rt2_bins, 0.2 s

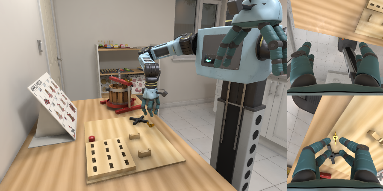R 346 -198 870, 0 0 -100, 92 40 0, 20, tips 18 -18 131, 19 18 131, -19 18 131, -19 -18 131. L 409 292 1167, 0 0 -100, 0 -100 0, 112, tips 19 66 131, 19 -66 131, -19 -66 131, -19 66 131. Base. Camera 814 512 1212, -49 -82 -28, -86 51 0

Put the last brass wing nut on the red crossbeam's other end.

0 128 129 111 128 128 128 211 128 128 128 128 128 128 128 128 128 128 128 128 128 128 128 128 128 128 0 128 128 128 128 128 128 128 128 128 128 128 128 128 128 128
